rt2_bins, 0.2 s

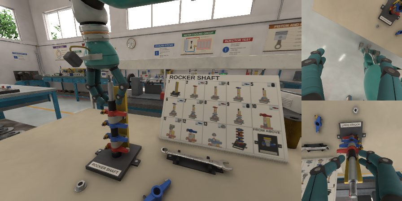R 505 148 204, 19 -4 -98, 25 97 1, 32, tips 0 -25 145, 12 24 147, -12 25 147. L 271 381 343, 0 1 -100, 16 -99 -1, 126, tips 0 75 145, 12 -74 147, -12 -74 147. Base. Head 5 15. Camera 201 8 284, 96 8 -26, 9 -100 0

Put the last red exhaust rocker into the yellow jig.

0 123 129 138 129 128 126 190 128 128 128 128 128 128 128 128 128 128 128 128 128 128 128 0 128 128 128 128 128 128 128 128 128 128 128 128 128 128
